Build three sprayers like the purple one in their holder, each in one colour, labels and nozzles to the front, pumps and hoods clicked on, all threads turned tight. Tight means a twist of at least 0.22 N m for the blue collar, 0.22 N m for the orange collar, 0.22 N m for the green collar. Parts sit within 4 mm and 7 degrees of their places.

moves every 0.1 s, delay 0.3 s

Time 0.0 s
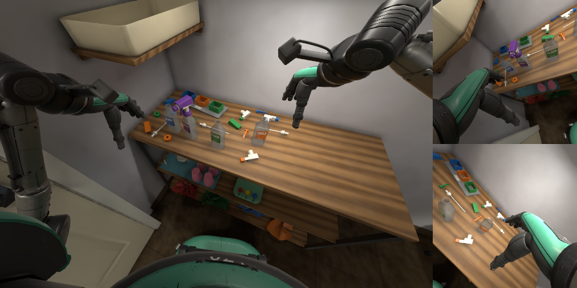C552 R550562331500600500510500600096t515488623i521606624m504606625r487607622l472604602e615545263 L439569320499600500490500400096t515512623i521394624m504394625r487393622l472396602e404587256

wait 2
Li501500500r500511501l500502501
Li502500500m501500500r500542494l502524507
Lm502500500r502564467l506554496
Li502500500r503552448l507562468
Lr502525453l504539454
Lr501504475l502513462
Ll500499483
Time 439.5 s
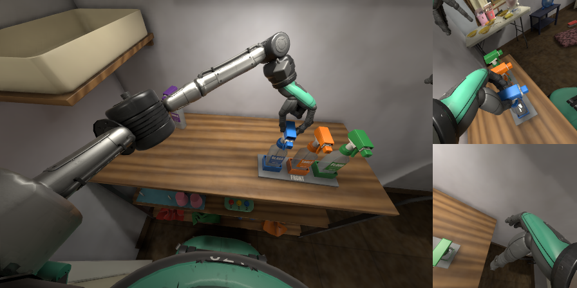C552 R635547328500600500527500596096t515488623i521606624m504606625r487607622l472604602e629529225 L554576326496597477402501522021t514472624i523436625m506436625r490457556l478458551e463546303

hold
hold
L500502499499500500500
L500504499t503470488i498516494m500514494e500498501
L500506500499500500500t505462482i498521491m499518491e499496501
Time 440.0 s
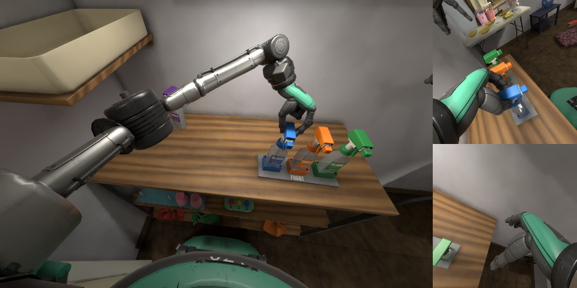C552 R635547328500600500527500596096t515488623i521606624m504606625r487607622l472604602e628529225 L554576326496597477402501522021t514472624i523436625m506436625r490457556l478458551e463546303

L500507501t505461481m499519491e499496501
L500510500i497522492m499520491e499499501
L499513500t504461482e498501501
L499515501i495521492e498502501
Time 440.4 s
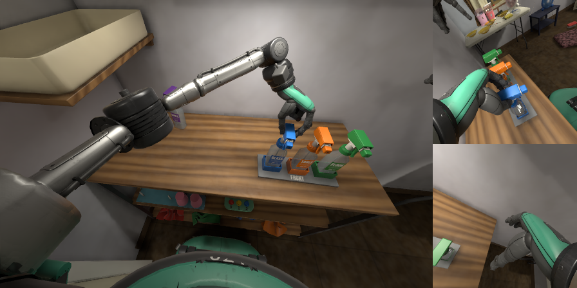C552 R635547328500600500527500596096t515488623i521606624m504606625r487607622l472604602e628529225 L554578326496597475402502522020t515471624i525437625m506436625r490457556l478458551e463545304

L499517501t505460481e498503501
L499517500
hold
hold
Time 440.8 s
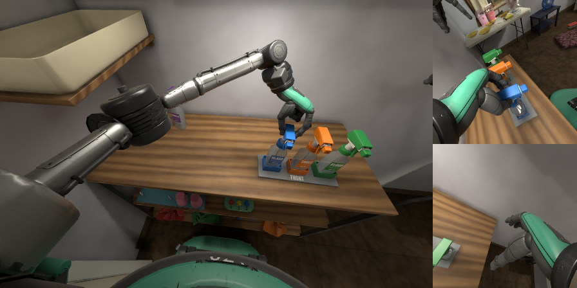C552 R635547328500600500527500596096t515488623i521606624m504606625r487607622l472604602e629529225 L555579327497597476402502522019t516471624i524437625m507436625r490457556l478458551e463543305

L500517501
hold
hold
L500509500t504463484i497519493m498518492e498499501
L500502500t503468487i497517494m498516493e497492502
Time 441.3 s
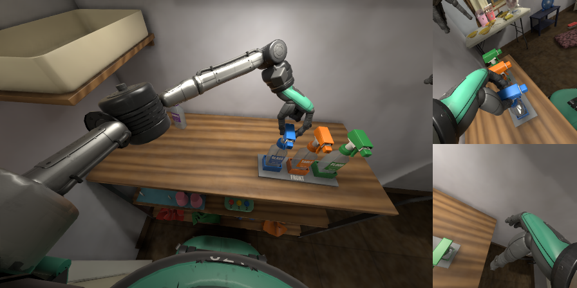C552 R635546328500600500527500596096t515488623i521606624m504606625r487607622l472604602e629529226 L555578326497597476402503522019t516471624i524437625m507436625r490457556l478458551e463543305

L500498500t503471489i498515494m498514494e498492502
L500495500t502475492i498513496m499512496
L499494499t502480494i498511497m499510497
L499496499500500500500i498510497
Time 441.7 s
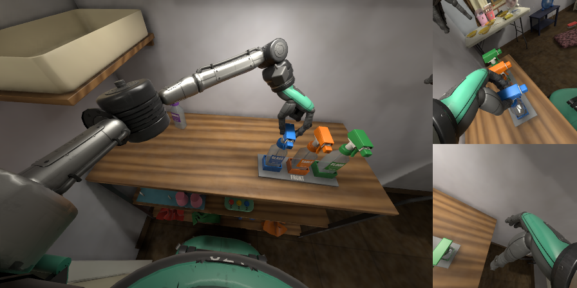C552 R635547328500600500527500596096t515488623i521606624m504606625r487607622l472604602e628529225 L554578326496597476402501522020t515471624i524437625m507436625r490457556l478458551e462540305

Lm499510496
hold
Lt503473491i498513496m499512495
L500502500500497500500t506457479i497522491m499520489r500500501l500501501
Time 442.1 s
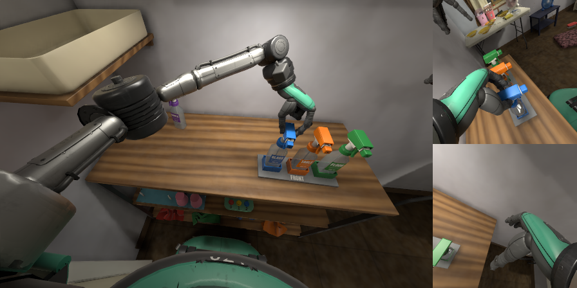C552 R635547328500600500527500596096t515488623i521606624m504606625r487607622l472604602e628529225 L554577326496597475402501522021t515472624i524437626m506436626r490457556l478458551e461540305

L500503500500494500500t505460481i497521492m499519490
L499503500t501486496i499507498m500507497r500501500l501500500
Lt500501500i499499500m500499500r500500499l500499499
Lt500502500i500498500m500498500
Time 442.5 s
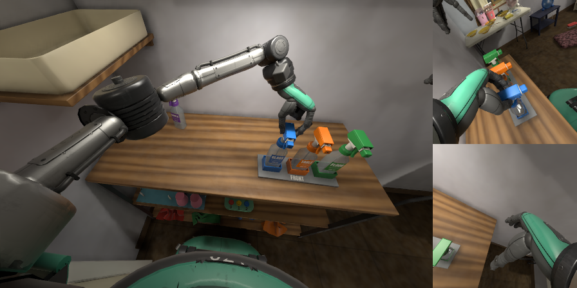C552 R635547328500600500527500596096t515488623i521606624m504606625r487607622l472604602e628529225 L554577326496597475402501519020t515471624i524437626m506436625r490457556l478458551e460540305

Lt500502500i500498500m500498500
Lt500502500i500498500m500498500
Lt500505500i500494500m500494500r500501502l500500501
Lt500509500i500490500m500491500r500503503l500501502
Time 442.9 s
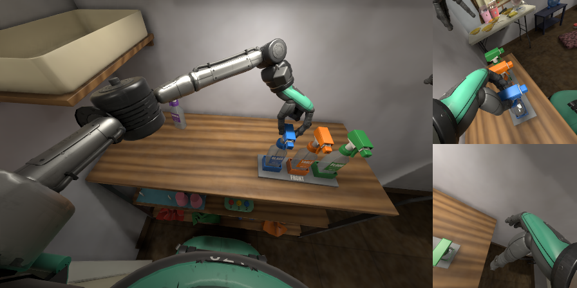C552 R635547328500600500527500596096t515488623i521606624m504606625r487607622l472604602e628529225 L554578326497597475401501517025t515474624i524435626m506434625r490457556l478458551e460541305

Lt500506500i500492500r500502506l501502506
Lr500501504l501503506
Lr500500503
Lr500500502l500500502
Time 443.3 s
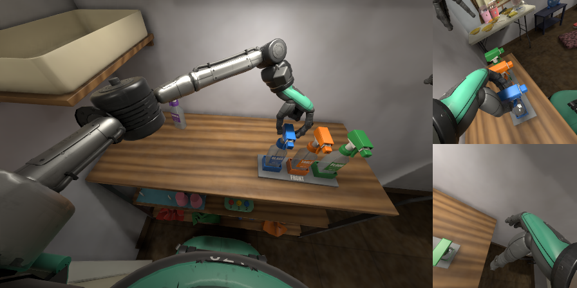C552 R635547328500600500527500596096t515488623i521606624m504606625r487607622l472604602e628529225 L554578326497597475401501517038t515480624i524427626m506427625r490459558l478458552e460541305

Lr500500502l500500502
Lr500500502
Lr500500502
Lr500500502l501500501
Lr500500502
L500498500
